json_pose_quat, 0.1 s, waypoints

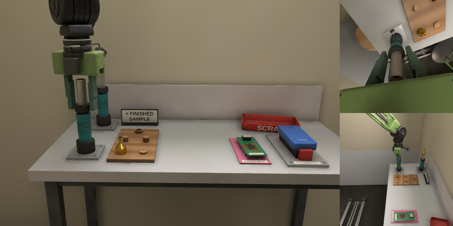R 913 87 121, 0 0 -100, -71 -70 0, 45. Camera 179 312 340, 80 -52 -30, -55 -84 0
{"arm": {"position": [0.913, 0.087, 0.121], "rotation": [0.000, -0.923, 0.385, 0.000], "gripper": 0.045}}

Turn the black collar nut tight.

{"arm": {"position": [0.914, 0.087, 0.121], "rotation": [0.000, -0.990, 0.144, 0.000], "gripper": 0.046}}
